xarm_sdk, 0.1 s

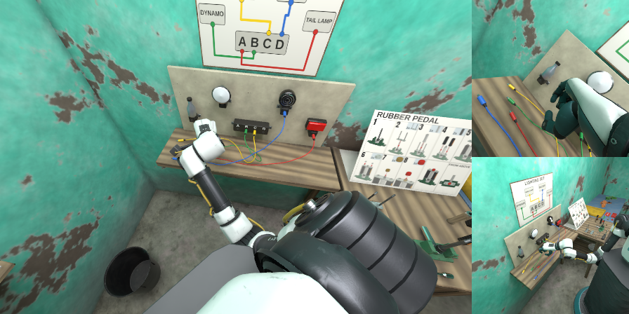R 543 -300 142, 38 -23 -90, 83 -35 44, 9, tips 17 30 106, 18 64 108, 7 43 74, -10 40 66, -22 39 60. Base. Head -41 48. Camera 69 -54 639, 48 -43 -76, -65 -76 2
arm.set_servo_cartesian([543.2, -299.7, 142.4, 153.8, 3.1, 65.5])
arm.set_gripper_position(79)
arm.move_thumb(17.3, 29.7, 106.5)
arm.move_index(17.6, 64.2, 107.7)
arm.move_middle(6.7, 43.1, 73.6)
arm.move_ring(-10.0, 40.2, 65.9)
arm.move_little(-21.7, 39.4, 59.7)
base.move(0.0, 0.0, 0.0)
head.move(-40.6, 48.0)

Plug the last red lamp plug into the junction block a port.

arm.set_servo_cartesian([547.3, -306.1, 109.7, 155.7, -9.7, 57.9])
arm.move_thumb(17.3, 29.6, 106.5)
arm.move_index(17.6, 64.6, 107.6)
arm.move_middle(6.7, 43.6, 73.4)
arm.move_ring(-10.0, 40.1, 65.9)
arm.move_little(-21.6, 39.5, 59.4)
